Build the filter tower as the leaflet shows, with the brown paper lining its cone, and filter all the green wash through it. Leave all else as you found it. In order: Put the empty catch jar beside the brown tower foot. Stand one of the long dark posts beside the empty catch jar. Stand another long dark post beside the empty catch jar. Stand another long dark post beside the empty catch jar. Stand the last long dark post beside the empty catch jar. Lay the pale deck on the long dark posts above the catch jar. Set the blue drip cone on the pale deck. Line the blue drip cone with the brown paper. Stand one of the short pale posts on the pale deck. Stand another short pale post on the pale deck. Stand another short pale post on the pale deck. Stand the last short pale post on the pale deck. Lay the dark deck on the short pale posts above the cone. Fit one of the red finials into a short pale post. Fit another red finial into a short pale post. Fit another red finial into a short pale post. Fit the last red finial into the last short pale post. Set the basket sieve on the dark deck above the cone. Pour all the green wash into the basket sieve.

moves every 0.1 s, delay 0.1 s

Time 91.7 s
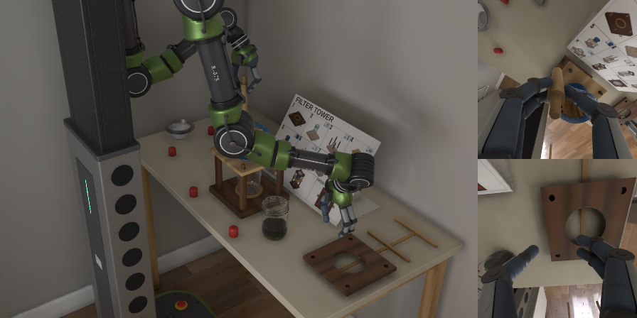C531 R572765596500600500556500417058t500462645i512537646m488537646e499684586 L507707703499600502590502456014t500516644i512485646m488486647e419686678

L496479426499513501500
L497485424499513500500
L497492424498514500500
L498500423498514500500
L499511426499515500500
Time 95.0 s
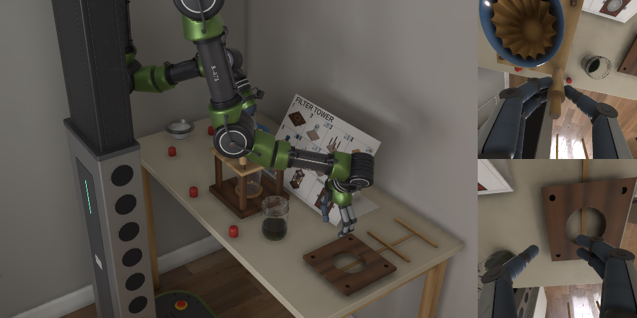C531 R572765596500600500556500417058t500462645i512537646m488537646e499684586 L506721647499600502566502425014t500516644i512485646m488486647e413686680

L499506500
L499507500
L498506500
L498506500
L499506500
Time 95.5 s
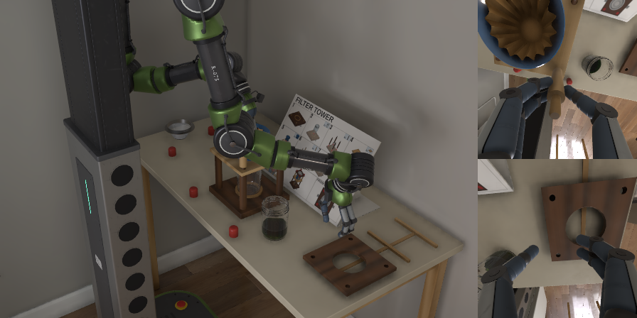C531 R572765596500600500556500417058t500462645i512537646m488537646e499684586 L506723647499600502566502425014t500516644i512485646m488486647e413686680

L499506500
L499506500
hold
hold
hold
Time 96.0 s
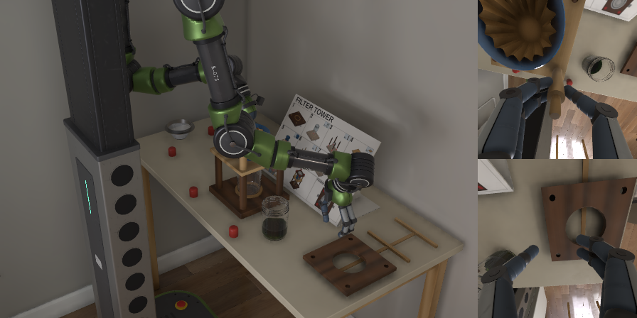C531 R572765596500600500556500417058t500462645i512537646m488537646e499684586 L506725647500600502566502425014t500516644i512485646m488486646e412686680

Lt500490497i500511496m500510496
L498500500t500496499i500505499m500504499
Lt500501500i500499500m500499500
L498499500t500502500i500498500m500498500
L498491500t500503500i500497500m500497500
L498481500t500503500i500496500m500496500
L499469500t500507500i500493500m500492500
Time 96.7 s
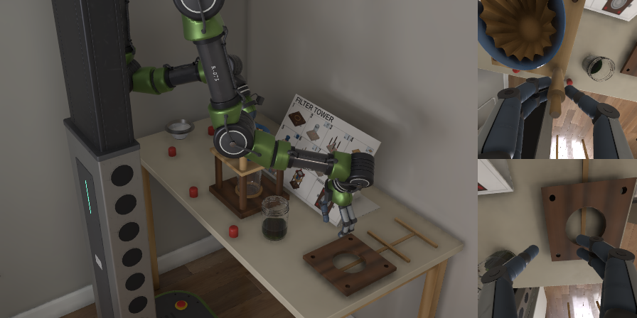C531 R572765596500600500556500417058t500462645i512537646m488537646e499684586 L506724647499600502566502425020t500520645i512482647m488484647e412686680

R499499500 L499462501t500505500
L499457509500498500500i500496500
L499456520500495500500
L499463539500491500500
L499473556500487500500
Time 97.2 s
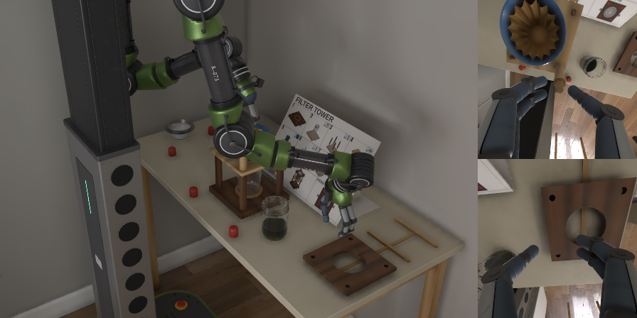C531 R572765596500600500556500417058t500462645i512537646m488537646e499684586 L506710650500600502568502427032t500525645i512476647m488476647e415686679

L498487569500485500500
L496500575500484500500
L495510577501483500500
L495517577501483500500t500500501
L495520576501484500500
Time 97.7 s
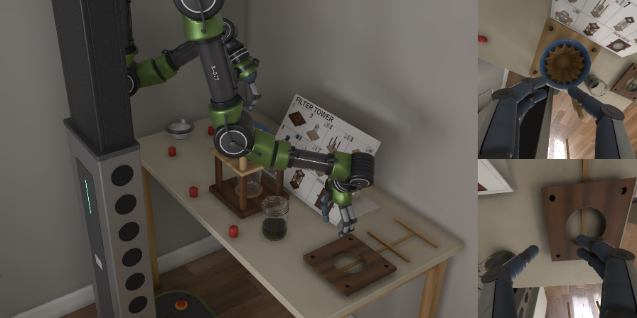C531 R572765596500600500556500417058t500462645i512537646m488537646e499684586 L506707676499600501581501442032t500525645i512476647m488476647e414686678

L495522576501484499500t500502501i500498500m500498500
L496522576501484499500t500502500
L496523576501484499500
L496523576501484500500
L496523577501484500500
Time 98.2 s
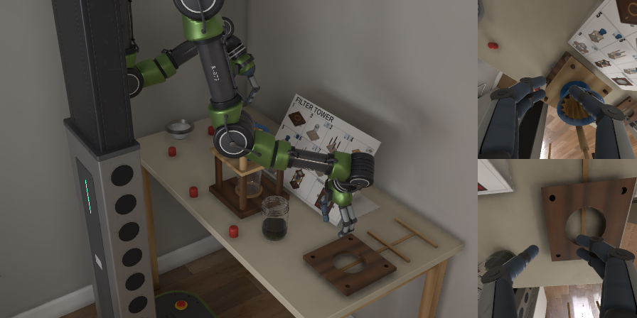C531 R572765596500600500556500417058t500462645i512537646m488537646e499684586 L505715705500600501592501460036t500527646i512474647m488474647e414686676

L496523576501483500500
L496523577501483500500
L496524576501483500500
L496524576501484499500
L496524576501484499500
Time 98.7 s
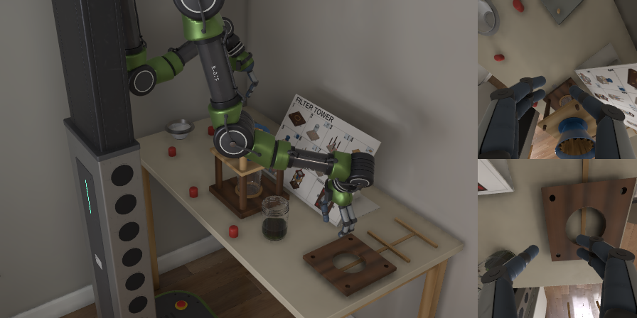C531 R572765596500600500556500417058t500462645i512537646m488537646e499684586 L504724734499600501598501481036t500527646i512474647m488474647e422686680

L496523576500484499500
L497524576500484500500
L497525575500484500500
L497527573501485500500
L496529571501486500500
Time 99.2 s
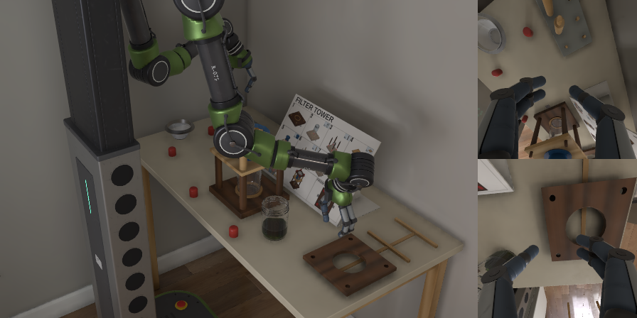C531 R572765596500600500556500417058t500462645i512537646m488537646e499684586 L503735765500600500600500504036t500527646i512474647m488474647e433683696

L496531564501488500500
L497531555501490500500
L498529541501493500500
L498524528
L499516515
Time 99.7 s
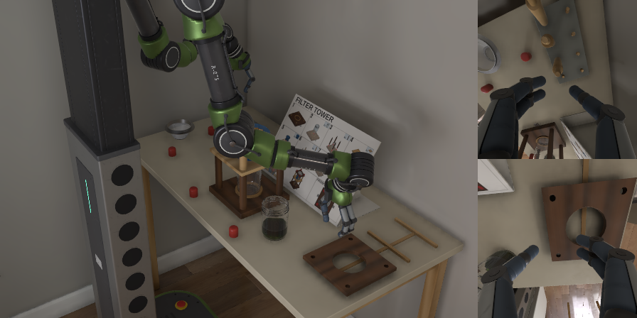C531 R572765596500600500556500417058t500462645i512537646m488537646e499684586 L502745785499600500599501516036t500527646i512474647m488474647e439679709

hold
hold
L499500500
hold
hold
L500509499500500499500
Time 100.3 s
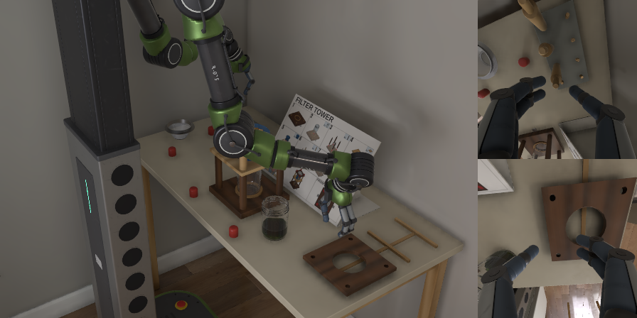C531 R572765596500600500556500417058t500462645i512537646m488537646e499684586 L502748788499600500599500517036t500527646i512474647m488474647e440677712

L500520498
L500532498
L500538498t500495500i500505500m500505500
L500537499i500506500
L499531499t500495500m500505500
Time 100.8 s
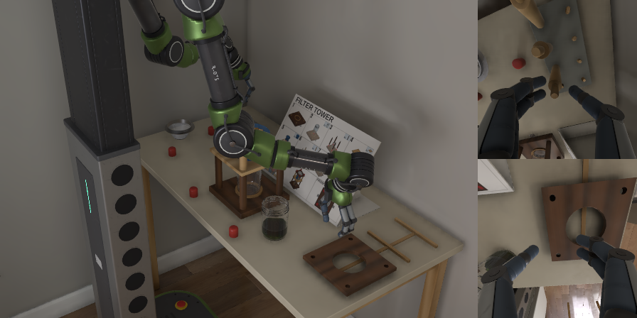C531 R572765596500600500556500417058t500462645i512537646m488537646e499684586 L503758787500600500599500517032t500525646i512476647m488476647e441676714

L499520499t500495500i500506500m500506500
Lt500495500i500506500m500505500
Lt500495500i500506500m500506500
Lt500495500i500506500m500506500
Lt500499500i500501500m500506500
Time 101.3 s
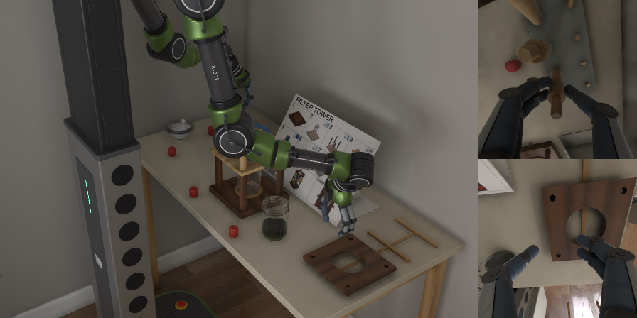C531 R572765596500600500556500417058t500462645i512537646m488537646e499684586 L503764787500600500599500517017t500518646i512484647m488484647e443674717

Lt500494498i500505498m500504498
Lt500489495i500509496m500507496
L499498500t500483493i500512495m500511495
L499490500t500485493
L500479498t500485494
L502465492500501499500
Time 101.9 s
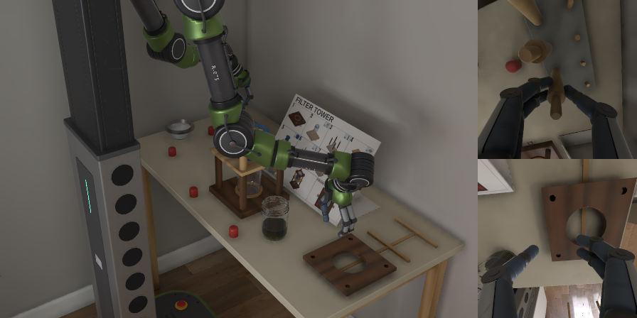C531 R572765596500600500556500417058t500462645i512537646m488537646e499684586 L503763787500600500599500517014t500516645i512485647m488485646e443675716

L505455482500503500500m500512496
L509450467500506500500
L514450453500508500500
L517454442500510500500
L520459436500512501500
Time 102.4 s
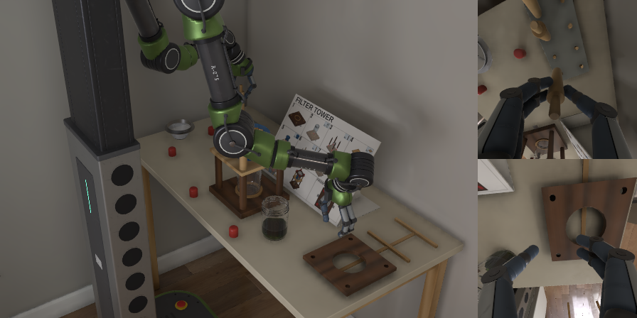C531 R572765596500600500556500417058t500462645i512537646m488537646e499684586 L507745776501600501600499510014t500516645i512485647m488485647e438680704

L521464432500512501500
L522468430500513501500
L522470429499513500500
L522471429499513500500
L522471429499513500500
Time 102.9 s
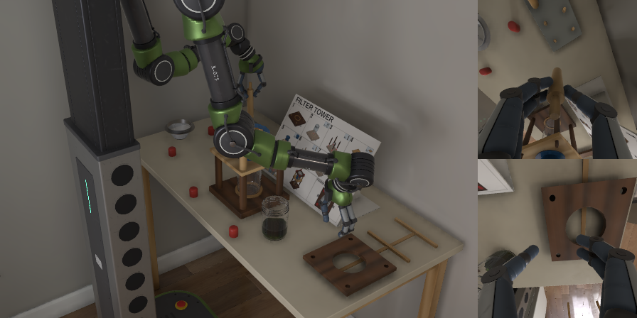C531 R572765596500600500556500417058t500462645i512537646m488537646e499684586 L514734752500600501600500494014t500516645i512485647m488485647e435683694

L522471429499513500500
L521472429499513500500
L522472429500513500500
L522473428500513500500
L522473428500513500500
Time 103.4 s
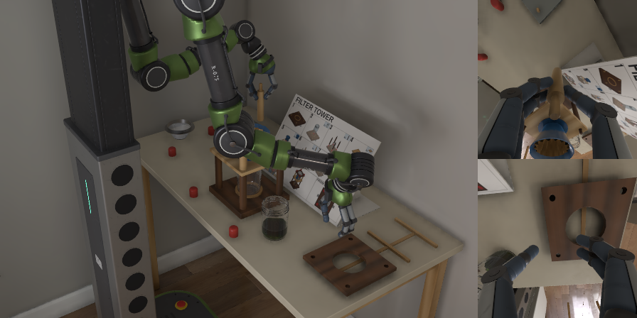C531 R572765596500600500556500417058t500462645i512537646m488537646e499684586 L523723725500600501597501477014t500516645i512485647m488485647e433685686

L521473428499513500500
L521473428499513500500
L521475428499513500500
L520477427499513500500
L518483426500513500500
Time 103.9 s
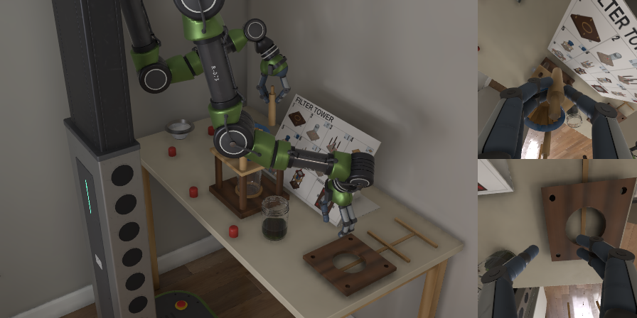C531 R572765596500600500556500417058t500462645i512537646m488537646e499684586 L532713698499600502592501461014t500516645i512485647m488485647e436684683

L516492426500513500500
L511506433499512500500
L506518444499511500500
L502524462
L500525478
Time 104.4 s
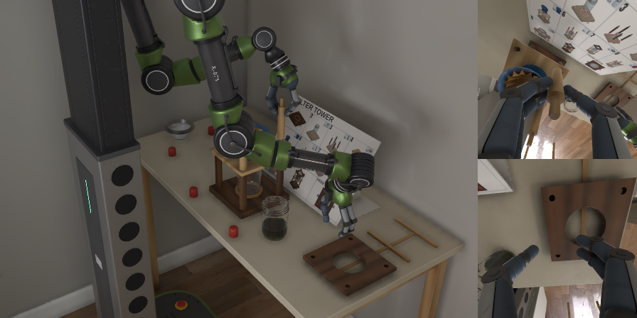C531 R572765596500600500556500417058t500462645i512537646m488537646e499684586 L537713672499600502585502447014t500516645i512485647m488485647e440684679

L499518490
hold
L498504499t500487495i500512495m500512495
hold
hold
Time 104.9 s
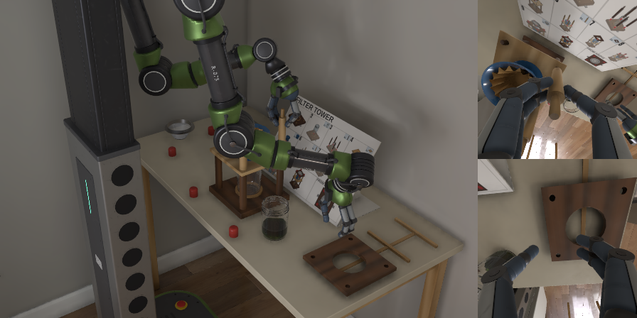C531 R572765596500600500556500417058t500462645i512537646m488537646e499684586 L537719668499600501584501445014t500516645i512485647m488485646e439684678

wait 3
L498500501499501500500
L498501501
L498504501
L499505501
L499506500
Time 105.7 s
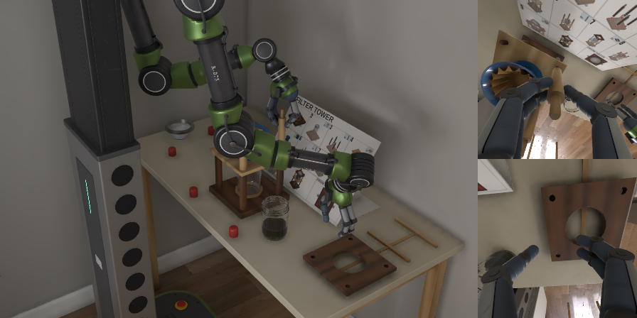C531 R572765596500600500556500417058t500462645i512537646m488537646e499684586 L537720668499600500583501444014t500516645i512485646m488485646e438684678

L499506500
L498506500
L498506500
L498506500
L498506500
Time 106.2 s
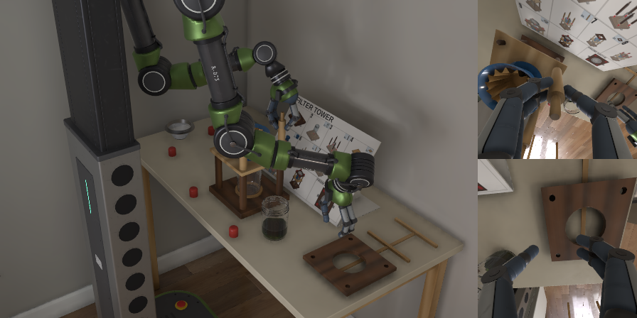C531 R572765596500600500556500417058t500462645i512537646m488537646e499684586 L537722668499600500583501444014t500516645i512485646m488485646e438684678

L499506500
L499507500
L499506500
hold
L498502500
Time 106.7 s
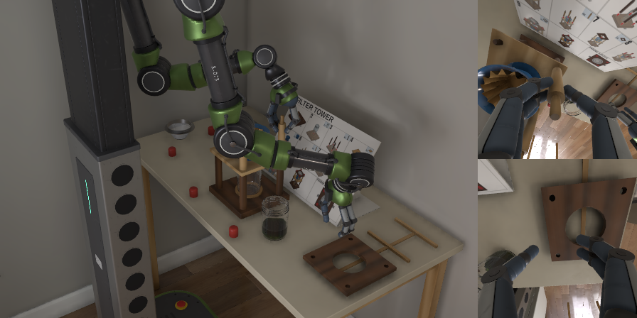C531 R572765596500600500556500417058t500462645i512537646m488537646e499684586 L537725668499600500583501444014t500516645i512485646m488485646e438684678

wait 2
Lt500490497i500509497m500509497
L499500501t500497499i500503499m500503499
Lt500501500i500499500m500499500
L499498501t500502500i500498500m500498500
L498490500t500503500i500497500m500497500
L498480500t500504500i500496500m500496500
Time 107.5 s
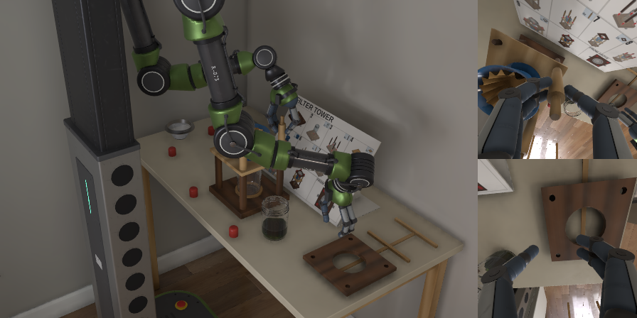C531 R572765596500600500556500417058t500462645i512537646m488537646e499684586 L537725668499600500583501444019t500519645i512483647m488483647e438684678

L498469500t500507500i500493500m500493500
L498463502500499500500t500505500
L496458509500497500500m500496500
L493457520500494500500
L488463537500490500500
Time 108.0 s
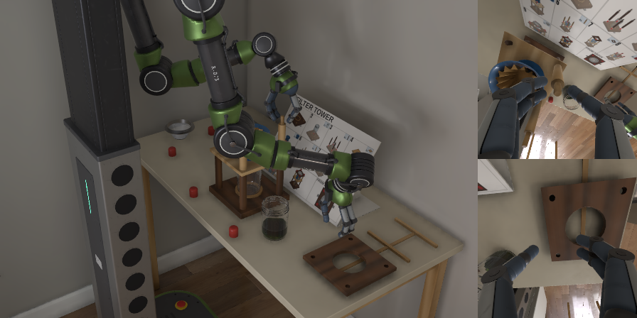C531 R572765596500600500556500417058t500462645i512537646m488537646e499684586 L537713669499600500584501445032t500525645i512476647m488476647e439684678

L483473553500486500500
L478488565500483500500
L475500571500481500500
L474511572500481500500
L473517572500481500500
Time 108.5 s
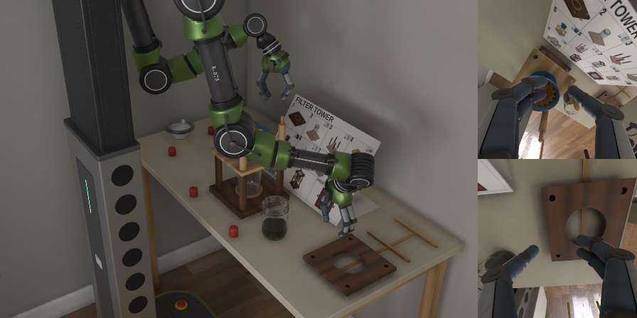C531 R572765596500600500556500417058t500462645i512537646m488537646e499684586 L530706690500600499593500463032t500525645i512476647m488476647e437684681

L474520571501482500500
L474521571501482500500t500502500i500498500m500498500
L474522570501482500500
L474522571501482500500
L474523570501482500500
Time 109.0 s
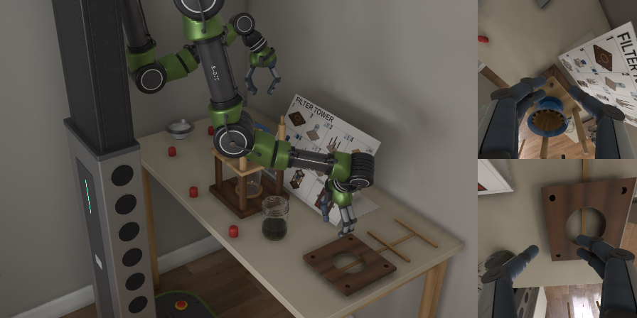C531 R572765596500600500556500417058t500462645i512537646m488537646e499684586 L520715720500600499599500488035t500527645i512474647m488474647e430685684

L474523571501481500500
L474523571501481500500
L474523571501481500500
L475523570501482500500
L475523570501482500500
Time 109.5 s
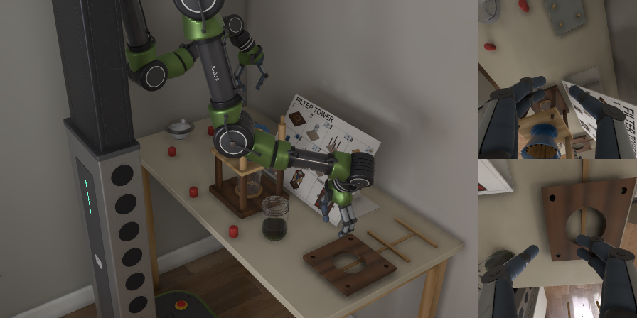C531 R572765596500600500556500417058t500462645i512537646m488537646e499684586 L512723744500600499599500511036t500527645i512474647m488474647e430685687

L475523570501482500500
L474524570501481500500
L474524570501482500500
L475525569501482500500
L475527568501483500500
